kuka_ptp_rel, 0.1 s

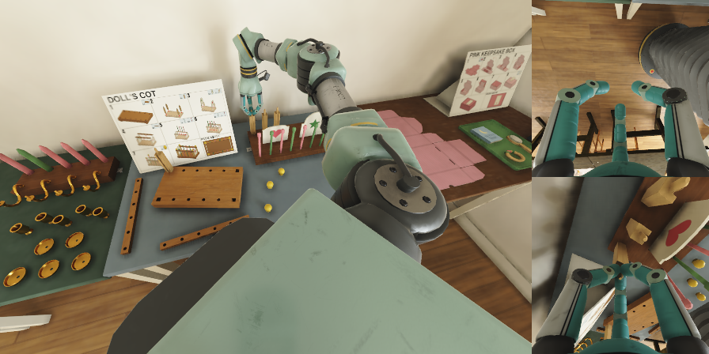R joints 92 48 -98 50 -117 103 1, 587 -492 152, 0 0 -100, -85 53 0, 2, tips 0 -8 145, 7 4 145, -8 5 145. L joints 119 74 -92 123 -120 137 -89, 340 369 325, 0 0 -100, 0 -100 0, 38, tips 0 27 147, 23 -14 147, -23 -13 147. Torso joints 362. Base. Head -46 54. Camera 76 -52 607, 40 -42 -81, -72 -70 0

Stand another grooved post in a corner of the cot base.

R: PTP_REL {A1 1.57, A2 0.39, A3 -0.55, A4 1.70, A5 -0.33, A6 1.32, A7 -0.88}
R: GRIP(11.8)
L: GRIP(38.0)
